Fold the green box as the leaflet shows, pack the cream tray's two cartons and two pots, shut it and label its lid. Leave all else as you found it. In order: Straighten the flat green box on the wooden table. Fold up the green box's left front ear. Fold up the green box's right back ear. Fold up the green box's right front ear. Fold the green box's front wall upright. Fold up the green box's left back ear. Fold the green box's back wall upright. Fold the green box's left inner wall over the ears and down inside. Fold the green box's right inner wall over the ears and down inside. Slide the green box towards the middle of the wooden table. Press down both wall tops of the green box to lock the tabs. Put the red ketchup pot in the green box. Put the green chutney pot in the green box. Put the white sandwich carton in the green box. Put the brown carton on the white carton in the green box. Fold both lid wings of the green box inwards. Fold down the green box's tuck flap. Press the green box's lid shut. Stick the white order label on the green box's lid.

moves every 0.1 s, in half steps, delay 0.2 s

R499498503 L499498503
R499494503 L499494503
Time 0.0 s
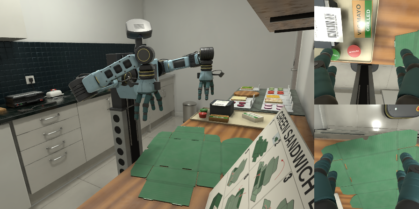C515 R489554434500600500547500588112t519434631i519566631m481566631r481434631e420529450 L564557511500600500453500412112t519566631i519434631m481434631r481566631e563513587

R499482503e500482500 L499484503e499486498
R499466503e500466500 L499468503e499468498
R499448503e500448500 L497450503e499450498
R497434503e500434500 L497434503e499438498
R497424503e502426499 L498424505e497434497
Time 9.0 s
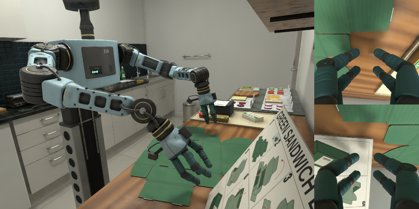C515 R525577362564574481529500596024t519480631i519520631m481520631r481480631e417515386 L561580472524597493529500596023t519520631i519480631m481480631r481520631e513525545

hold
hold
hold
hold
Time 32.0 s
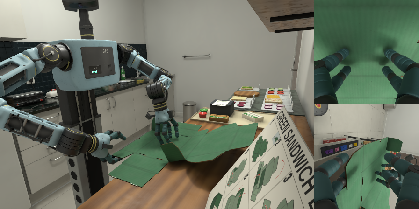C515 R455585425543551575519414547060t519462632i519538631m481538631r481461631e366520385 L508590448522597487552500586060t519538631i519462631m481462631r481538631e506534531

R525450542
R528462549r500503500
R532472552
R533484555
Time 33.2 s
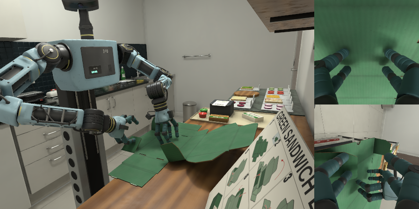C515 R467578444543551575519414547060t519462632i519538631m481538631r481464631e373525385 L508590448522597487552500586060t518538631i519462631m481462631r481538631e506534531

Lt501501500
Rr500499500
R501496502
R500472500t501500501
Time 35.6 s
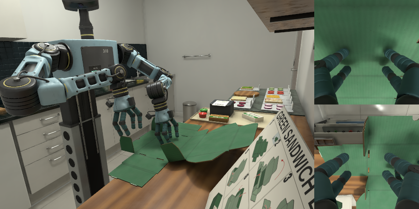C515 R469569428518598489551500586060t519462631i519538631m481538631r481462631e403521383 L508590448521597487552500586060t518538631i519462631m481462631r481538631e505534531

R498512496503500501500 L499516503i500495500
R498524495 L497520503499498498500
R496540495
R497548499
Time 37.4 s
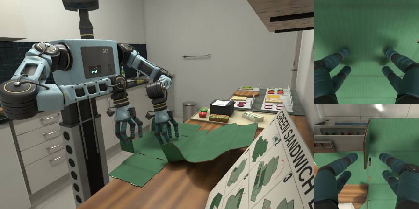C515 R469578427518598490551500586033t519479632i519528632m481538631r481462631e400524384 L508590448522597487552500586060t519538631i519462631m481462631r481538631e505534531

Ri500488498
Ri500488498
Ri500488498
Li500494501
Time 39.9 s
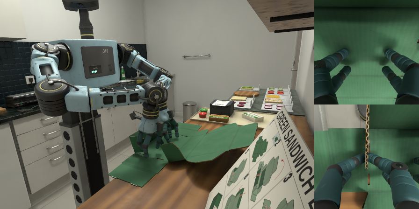C515 R486586418486599509551500586000t518494630i519507630m481538631r481462631e421526393 L508590448522597487552500586060t518538631i519462631m481462631r481538631e505534531

L505458507496500500500
L542446516476504504500
Rt501502500i500495497 L584444531454510509500i500501499
Rt502503500i500493495 L618458549437514515500t499499500i500504499
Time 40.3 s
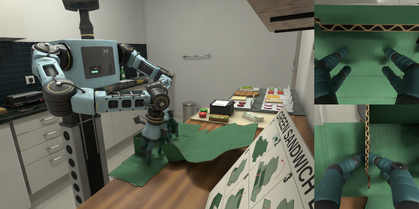C515 R488590417481598511551500586000t518494630i519507631m481538631r481462631e424527395 L508589448521597487552501586064t519539631i519459632m481462631r481538631e506534531

Rt502504500i500491495m500499500r500499500 L632468562428516516500
Rt502506499i500489494 L634476572425516518500
Rt501508497i500486493 L636486576422516517500
Rt499510495 L641498578422514517500
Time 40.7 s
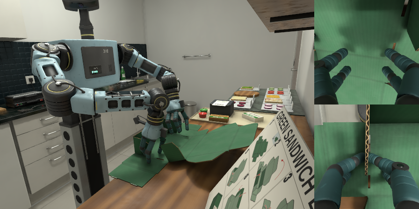C515 R488590417481598511551500586000t519493631i519507629m481538631r481462631e424527395 L522581453513591460556527578061t519538631i519460631m481462631r481538631e509531552

L645508576421512515500
L645514565421510515500
Rt499502498i500495499 L626518547423510514500
Rt498503497i500493499 L570514506440506509500
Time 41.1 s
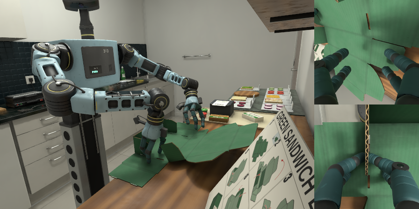C515 R488590417482598511551500586000t520493631i519507629m481538631r481462631e424527395 L540580463500572430558557558060t518538631i519461631m481462631r481538631e505531570

Rt498505496i500491498 L514508468
Rt498507496i500489497 L476500445483500501500
Rt499510496i500488495r500501500 L462494443
Rt500513495i500487493 L461478460e499498507
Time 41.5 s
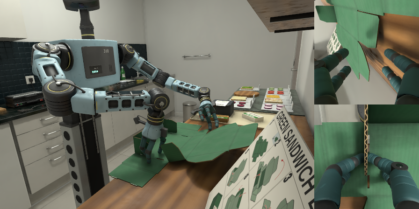C515 R488590417482598511551500586000t518492630i519507630m481537631r481461631e424527395 L558581469491541409555578530060t518538631i519461631m481462631r481538631e502539561

L465460480e503488527
L465448489
Ri500497498 L461444486
Ri500494496 L460448478
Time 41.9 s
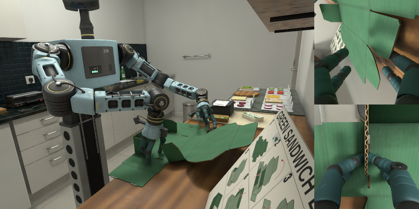C515 R488590417482598511551500586000t518493630i519507630m481537631r481462631e424527395 L552579461492537408555579527060t518538631i519461631m481462631r481538631e501540561

Ri500491495 L458454468
Ri500486493 L459464461
Ri500485492 L458474453
Ri500485493m500501501r500501500 L460486448t500497499
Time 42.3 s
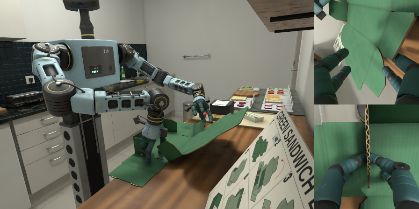C515 R488590417482598511551500586000t518496630i519510630m481537631r481461631e424527395 L547571458492537408555579527062t518540631i519461631m481462631r481538631e502537566

L462496444
L470506446
Ri500492498 L474514450
Ri500490498 L480520454
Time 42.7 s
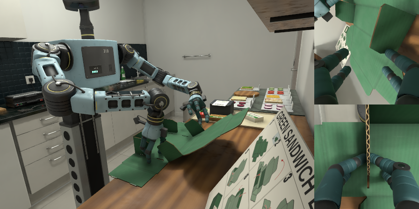C515 R488590417482598511552500586000t518495630i519509630m481537631r481461631e424527395 L541568451491537408555579527061t518539631i519461631m481462631r481538631e502537564

Ri500490498 L484526459t501499501e501510462
Ri500489497 L491528465
Ri500487495 L494528472
Ri500485493 L498520481
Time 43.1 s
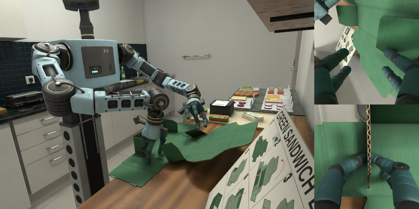C515 R488590417482598511551500586000t518496629i519510631m481537631r481462631e424527395 L537571443491537408555579527059t519537630i519461631m481462631r481538631e502539559

L498510490t500501500
Lt499501500
L497496499
L489472505t499502500
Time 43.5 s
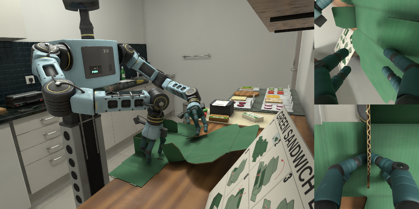C515 R488590417482598511551499586000t518496630i519509631m481537631r481462631e424527395 L537574440491537408555579527059t519536631i519461631m481462631r481538631e502541555

L480444513
L476414530
L476402545504500500500
L480424548525502502500
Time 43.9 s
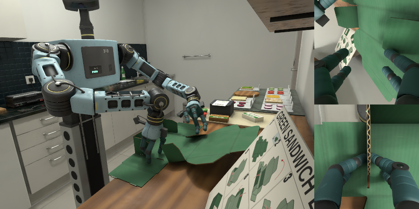C515 R488590417482598511551499586000t518496630i519509631m481537631r481462631e424527395 L536571440491537408555579527060t518538631i519461631m481462631r481538631e503539557

L485458541547502503500
L491490534566502506500
Ri500492496 L497504532577502506500
Ri500488494 L499508533581500506500e541438445
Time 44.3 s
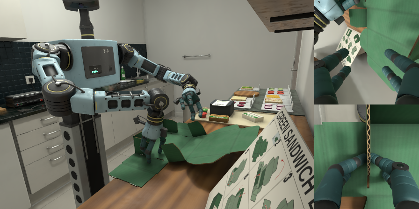C515 R488590417482598511552500586000t518496630i519509631m481537631r481462631e424527395 L533559447491546412554577534061t518538631i519461631m481462631r481538631e507530565

Ri500485492 L499510533581500506500e538440428
L498510531583500505500
Ri500484492 L498512529583502505500
L498512529583502505500
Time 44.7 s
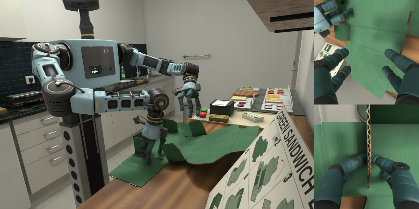C515 R488590417482598511551499586000t518496629i519510631m481537631r481462631e424527395 L532561452488576437552559561061t518538631i519461631m481462631r481538631e513520559

L497512528583502505500
L497512528583502505500
L496512526579502505500
L495508519558502503500
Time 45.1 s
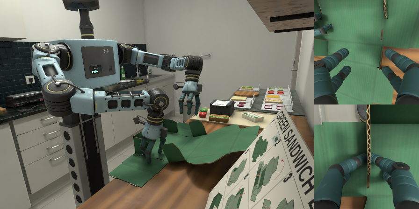C515 R488590417482598511551499586000t518496629i519509630m481537631r481462631e423527395 L532564458484595475551530581061t518539631i519461631m481462631r481538631e517513544

hold
L496500506515500500500
hold
hold
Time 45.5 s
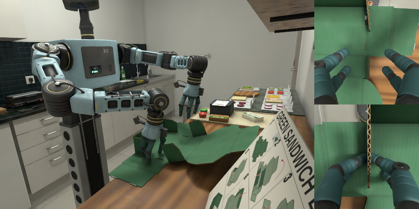C515 R488590417482598511551499586000t518496629i519509630m481538631r481462631e423527395 L531565462482598508551502586061t518539631i519461631m481462631r481538631e515510529

hold
L504520498500502500500
L508540494
L508556494
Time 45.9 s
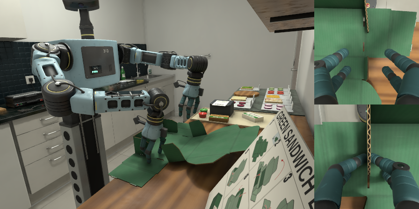C515 R488590417482598511551499586000t518496629i519509630m481537631r481462631e423527395 L531565462482598511551500586061t518539631i519461631m481462631r481538631e515510528

L505560498500502500500
L502550499
L501536502
hold
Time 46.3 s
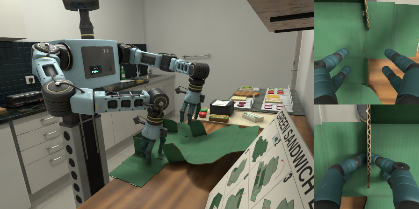C515 R488590417482598511551499586000t518496629i519509630m481537631r481462631e423527395 L532573461482598511552500585061t518539631i519461631m481462631r481538631e514512526

L498510501
hold
hold
hold
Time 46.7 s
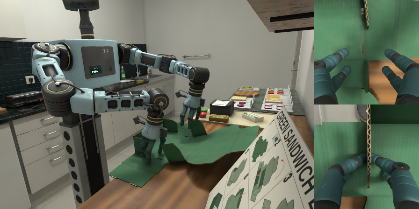C515 R488590417482598511551499586000t518496629i519509630m481537631r481462631e423527395 L532577461482598511553500585061t518539631i519461631m481462631r481538631e513514526

Lm500508500r500492500
Lm500511501r500489501
Lm500512501r500489501
Lm500511500r500489500
Lm500512500r500489500
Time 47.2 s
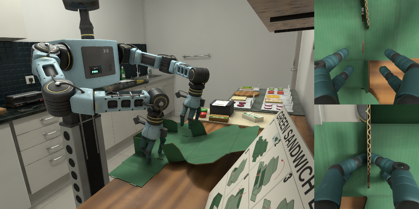C515 R488590417482598511551499586000t518496629i519509630m481537631r481462631e423527395 L532577461482598511553500585061t518539631i519461631m481469632r481531631e513514525

Lm500512499r500488499
Lm500512499r500489499
Lm500512498r500488498
Lm500511498r500488498
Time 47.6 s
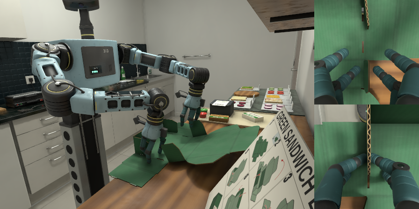C515 R488590417482598511551499586000t518496629i519509630m481537631r481462631e423527395 L532577461482598511553500585061t518539631i519461631m481482632r481518631e513514526

Lm500508498
hold
Lm500506498r500493498
Lm500509496r500490496
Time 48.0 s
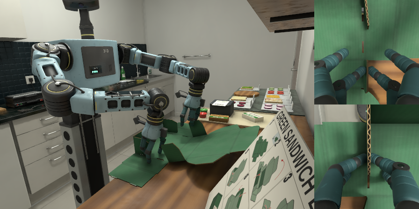C515 R488590417482598511551499586000t518496629i519509630m481537631r481462631e423527395 L532577461482598511553500585061t518539631i519461631m481492630r481509630e513514526

Lm500512495r500487495
L496500502499500498500m500514493r500485493
L486502508498500495500m500515492r500485492
R497506499498500501500 L472504515494500492500r500485492
R496504500494500492500 L461510521493500488500e513504555
R496500502488500483500 L456516524492500486500
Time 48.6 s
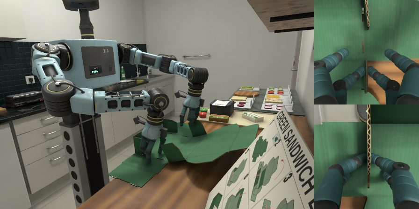C515 R488590417482598511551499586000t518496629i519509630m481537631r481462631e423527395 L532577461484598510553500585061t518539631i519461631m481493630r481507630e513514526

R495496502483500477500 L456522524492500486500
R495494502481500471500i500492497 L456530524490500487500
R495494502481500471500i500488496 L459536520490500487500
R495496502483500472500i500487495e468494481 L462542519490500487500
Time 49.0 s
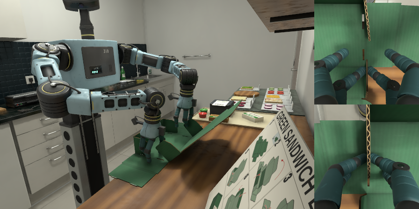C515 R488590417491599506551500586000t518496629i519509630m481538632r481462631e421527393 L526580465492599506552499585061t518539631i519461631m481493630r481507630e515515535

R495498504489500481500 L466548517492500486500
R496500502493500488500i500485493 L472550515492500486500
Ri500484492 L480540509
hold
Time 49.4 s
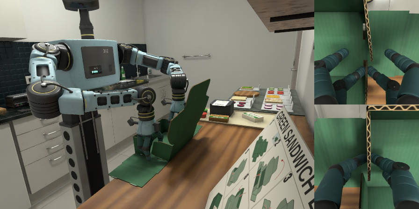C515 R488589417504600498552500586000t518496629i519510631m481538632r481462631e415527390 L520585467500600500552500585061t518539631i519461631m481493630r481507630e515518542

hold
hold
L499504503
hold
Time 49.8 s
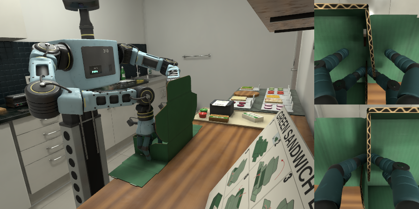C515 R488589417505600497552500586000t518496629i519509630m481538632r481462631e415526390 L518589468503600498552500585061t518539631i519461631m481493630r481507630e515520544

Ri500493498m500492500r500508501
Ri500489496m500488501r500510502
Ri500486495m500483498r500517498
Ri500485494m500483497r500517497
Ri500485493m500483496r500517496
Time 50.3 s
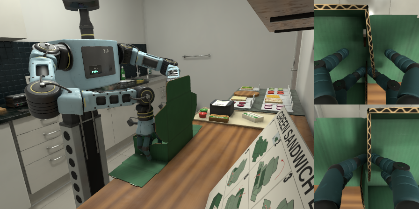C515 R488589417505600497552500586000t518496629i519510631m481533632r481467631e415526390 L518589468503600498553500585061t518539631i519461631m481493630r481507630e515520544

Rm500484495r500515496
Rm500486496r500513497
Rm500487496r500512497
hold
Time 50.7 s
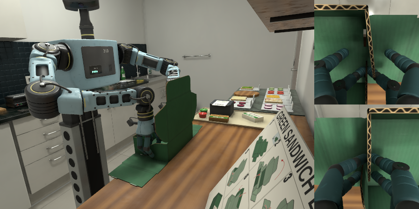C515 R488589417505600497552500586000t518496629i519510631m481514629r481486628e415526390 L518589468503600498553500585061t518539631i519461631m481493630r481507630e515520544

Rm500488495r500512495
Rm500488495r500513495
hold
hold
Rr500512494 Lm500501500r500499500
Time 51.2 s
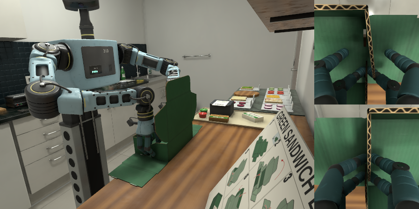C515 R488589417505600497552500586000t518496629i519510631m481507627r481492628e415526390 L518589468503600498553500585061t518539631i519461631m481493630r481507630e515520544

Rm500488494 Lm500501500r500500499
Lt500502500i500498500m500498500r500502500
R499504503498500501500 L499498503t500505500i500495500m500496500r500503500
R499504503489502509500 L501478502t500508500i500492500m500484500r500515500
R502502504479504516500 L502450504t500504500i500496500m500472500r500528500
R502502504470504522500 L504416505t500498500i500501500m500475501r500526501
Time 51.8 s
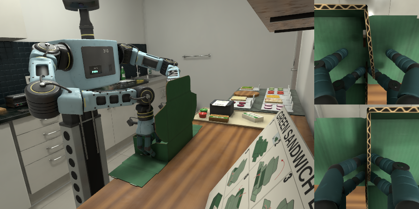C515 R488589417505600496552501586000t518496629i519510631m481507628r481493628e415526390 L518589468503600498553500585066t518542631i519459631m481490630r481510630e515520544

R502502504466506526500 L505396511499496503500t500493500i500506500r500518500
R502500504466506526500 L502412525496480511500m500492500r500508500
R500500504466506526500 L499444542493462523500
R499500503467506523500 L495476559490446533500
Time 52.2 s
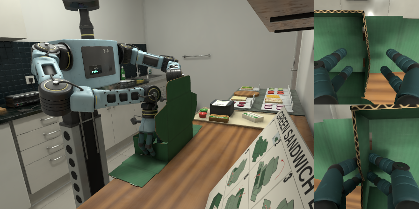C515 R488589417495599484553516584000t518495630i519509631m481506627r481492628e422526393 L519579469503600498552500585067t518542631i519458631m481465631r481535631e516516546

R500500504468506523500 L494494570490438537500e489500590
R499500503477504517500 L490502581488436538500
L484510588489436540500
L480516594489436540500
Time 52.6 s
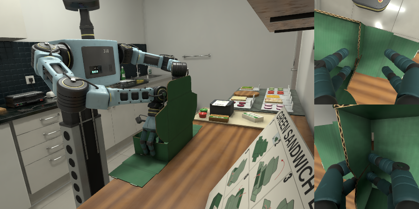C515 R488589417480592467551539577000t518494630i519509630m481506627r481492629e431526400 L518573477488599491525512596060t518538631i519461631m481462631r481538631e516515556

L476524598489434540500
L473532602489434540500
L470542605489434540500
L469550603489436540500
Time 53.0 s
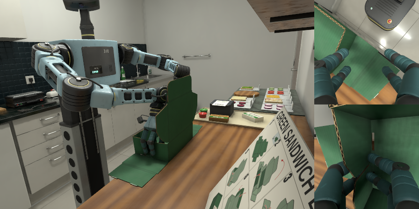C515 R488589417478590463551543575000t518494630i519509630m481506627r481491629e433526402 L515575492473594478487520597060t518538631i519461631m481462631r481538631e510514575

L472558600488436538500
L478564595488436538500
L486568587490436537500
L500570579490436537500
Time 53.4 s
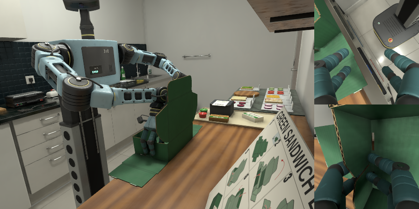C515 R488589417478590463551543575000t518494630i519509630m481506627r481491629e433526402 L510583507464585460451519585060t518538631i519462631m481462631r481538631e500510592

L512570567490434537500
L530568554490434537500
L544564535489438535500
L541560499492454526500
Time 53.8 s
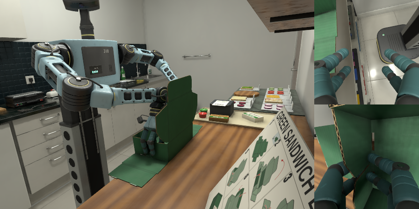C515 R488589417478590463551543575000t518494630i519509630m481506627r481491629e433526402 L510594519465574443422510561060t518538631i519462631m481462631r481538631e494506599

L533552466
L519536450
L512514453
L509472470499504494500
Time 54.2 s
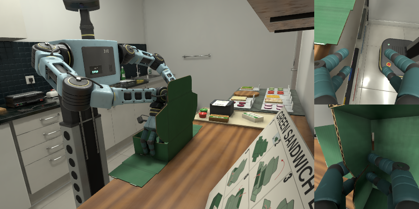C515 R488589417478590463551543575000t518494630i519509630m481506627r481491629e433526402 L517603519470567432409500541060t518538631i519462631m481462631r481538631e495512597

L507434486496510486500
L506412493490520478500
L505408491486530469500
L505414482481546456500
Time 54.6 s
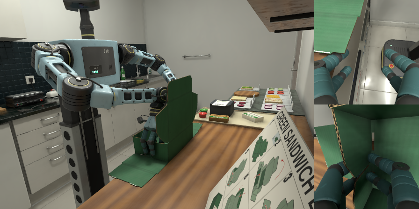C515 R488589417478590463551543575000t518494630i519509630m481506627r481491629e433526402 L518601514470567432409502542060t518538631i519462631m481463631r481538631e496514595

L506422473476558445500
L506428460470570437500
L503432448468576431500
L500436435467578429500e520506480
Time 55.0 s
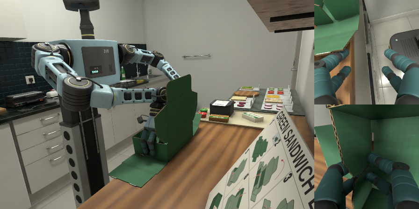C515 R488589417478590463551543575000t518494630i519509630m481506627r481491629e433526402 L520586512470567432426529561060t518538631i519462631m481462631r481538631e495507598

R497500499 L497438423468576431500e525510473
L490444413467574434500
L483450402468574438500
L475460398473568444500
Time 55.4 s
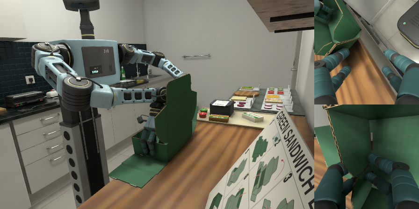C515 R488589417478590463551543575000t518494631i519509630m481505627r481491629e433526402 L521576502468567433472561574059t518538631i519463631m481462631r481538631e497508596

L469470396482560449500
L464480398491548456500
L461492401501540462500i500498500
L457506412514526468500
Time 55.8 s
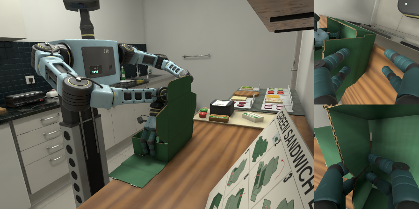C515 R488589417478590463551543575000t518494630i519508630m481505627r481491629e433526402 L517570486464569437519572567058t518538631i519463631m481462631r481538631e502512588

L457518423526516471500i500498500
L463528442538506472500e538506413
L473530459541502473500
L485524476532498479500m500497501
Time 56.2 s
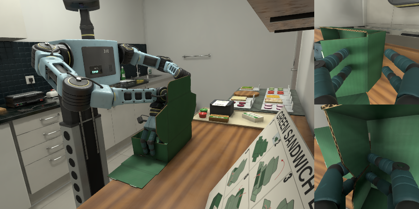C515 R488589417478590463551543575000t518494630i519508630m481505627r481491629e433526402 L512571474467577446540563566059t518538631i519462631m481463631r481538631e509517577

L493514490520498487500i500501500
Lm500497501
hold
hold
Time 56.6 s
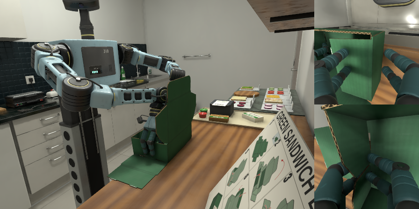C515 R488589417478590463551543575000t518494630i519508630m481505627r481491629e433526402 L509575469477589462547545576060t518538631i519462631m481462631r481538631e513517566

hold
L488506492507498495500t500495500i500505500m500504500r500495500
L480512485512496493500
L480516485516496491500t500495500i500505500m500505500r500495500
